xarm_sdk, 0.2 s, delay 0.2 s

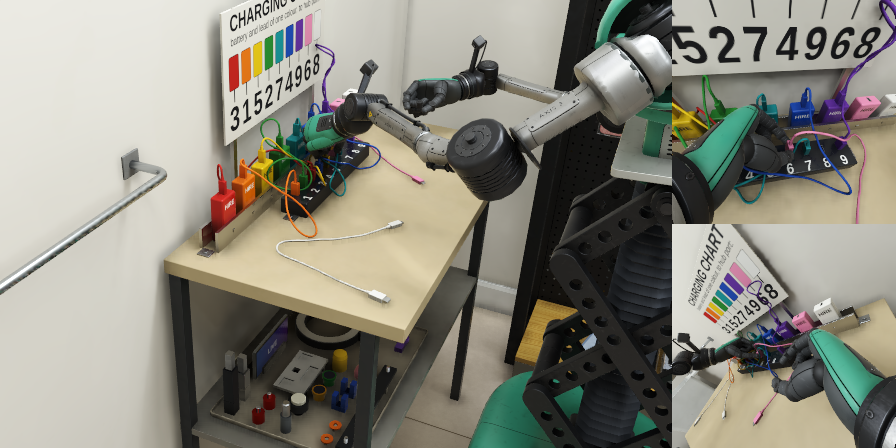R 504 -192 101, 0 98 -21, 100 -1 -1, 14, tips 15 26 124, 16 67 126, 6 44 74, -10 40 66, -21 39 60. L 616 18 66, 6 -61 -79, -99 -14 4, 4, tips 13 -34 125, 16 -59 126, 6 -46 62, -10 -43 56, -22 -42 51. Base. Camera 28 1398 744, 33 -80 -50, -92 -40 4
right.set_servo_cartesian([503.8, -192.2, 100.5, -177.7, -77.9, 87.4])
right.set_gripper_position(122)
right.move_thumb(14.8, 26.3, 124.4)
right.move_index(15.5, 66.7, 125.6)
right.move_middle(6.3, 43.6, 74.0)
right.move_ring(-9.9, 40.0, 66.0)
right.move_little(-21.5, 38.8, 59.8)
left.set_servo_cartesian([616.2, 17.7, 65.9, 177.5, -37.4, -80.6])
left.set_gripper_position(35)
left.move_thumb(12.9, -33.5, 124.7)
left.move_index(15.5, -59.3, 126.2)
left.move_middle(6.4, -45.6, 62.3)
left.move_ring(-10.4, -42.7, 55.7)
left.move_little(-21.9, -41.8, 51.0)
base.move(0.0, 0.0, 0.0)

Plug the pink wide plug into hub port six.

right.set_servo_cartesian([503.8, -192.2, 100.4, -177.6, -77.9, 87.3])
right.set_gripper_position(120)
right.move_thumb(15.0, 26.1, 124.4)
right.move_index(15.4, 67.0, 125.6)
right.move_middle(6.2, 43.6, 73.6)
right.move_little(-21.4, 38.8, 59.7)
left.set_servo_cartesian([615.4, 16.6, 65.5, 177.5, -37.5, -80.5])
left.set_gripper_position(0)
left.move_thumb(16.9, -55.8, 117.3)
left.move_index(19.6, -37.6, 117.7)
left.move_middle(6.4, -45.6, 62.5)
left.move_ring(-10.7, -42.9, 55.4)
left.move_little(-21.3, -41.3, 51.3)
base.move(0.0, -0.1, 0.0)
